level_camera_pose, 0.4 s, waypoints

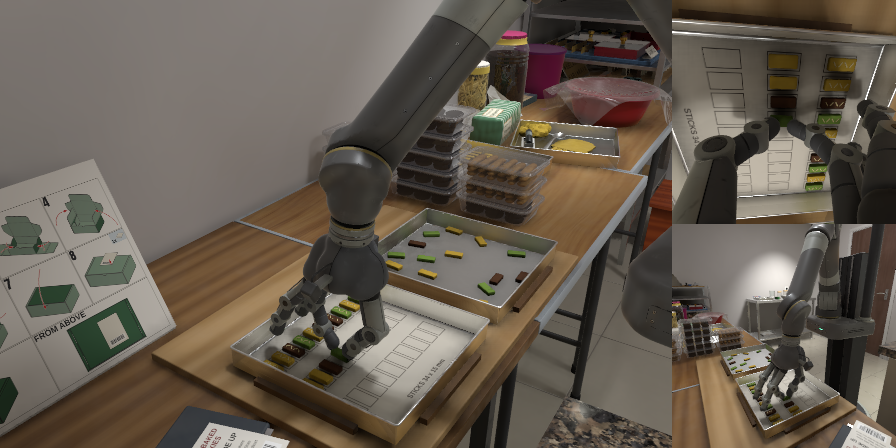R 4 555 774, -8 99 6, -81 -10 58, 8, tips 0 -17 175, 30 95 176, 0 14 177, -30 95 176. Camera 608, 0 43 90, 100 1 0
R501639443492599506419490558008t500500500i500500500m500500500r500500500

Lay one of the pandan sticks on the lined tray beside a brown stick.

R501640444492599506419490558000t500504499m500495498
